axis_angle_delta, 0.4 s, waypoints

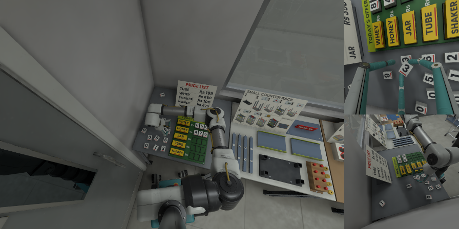R 485 -16 65, 18 -28 -94, -50 80 -33, 44, tips 0 -28 200, 25 14 199, -25 14 200. Base. Camera 44 -11 1154, 45 -5 -89, -12 -99 0

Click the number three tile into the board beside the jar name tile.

position: -2.2 -5.5 0.4; rotation: -0.01 0.01 1.00 34.3; gripper: 4.1; thumb: 0.0 0.0 0.0; index: -0.2 0.0 0.0; middle: 0.4 0.0 -0.1
base: 0.0 0.0 0.0
